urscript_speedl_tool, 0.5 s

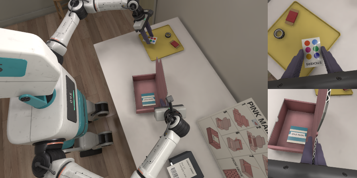R 123 754 234, -6 79 61, 99 0 10, 2. L 76 788 679, 39 91 -14, -37 1 -93, 52. Base. Camera 863, -4 93 38, 100 4 0

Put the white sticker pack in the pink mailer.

speedl(in_tool([0.000, 0.000, 0.000, 0.00, 0.00, 0.00]), a=5) # right
rq_move(255) # right
speedl(in_tool([0.015, 0.259, -0.045, 0.12, 0.00, -0.28]), a=5) # left
rq_move(153) # left
set_base([0.000, 0.000, 0.000])
